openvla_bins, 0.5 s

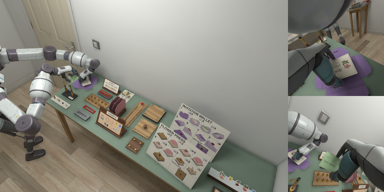R -614 -161 1697, 26 54 80, 78 -61 16, 43, tips 21 14 153, 21 101 155, 8 54 88. L -621 -163 2072, -15 56 81, 82 -39 42, 58, tips 21 -4 153, 21 -111 154, 9 -54 88. Base. Camera 1466, 4 -68 -73

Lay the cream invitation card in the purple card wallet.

128 128 128 128 128 128 85 128 128 128 128 128 128 128 128 128 128 135 135 133 125 131 94 128 128 128 128 128 128 128 128 128 128 128 128
